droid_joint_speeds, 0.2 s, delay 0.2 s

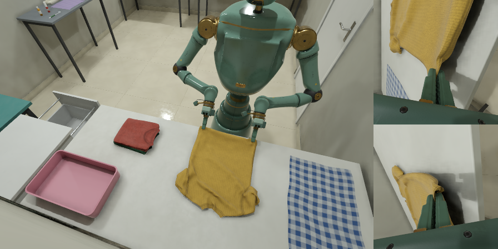R joints 16 36 -59 118 5 -82 4, 422 -149 56, 77 2 -64, -64 1 -77, 3. L joints 19 34 -63 116 6 -86 8, 423 139 51, 77 1 -64, -64 0 -77, 3. Torso joints 388. Base. Camera 1112 9 964, -58 -23 -78, -32 95 -3

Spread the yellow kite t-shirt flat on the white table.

[-0.11, 0.02, -0.04, 0.02, -0.15, 0.02, 0.07, 0.99, -0.11, 0.02, -0.04, 0.03, -0.13, 0.01, 0.07, 0.98, 0.000, 0.000, 0.000, 0.00]
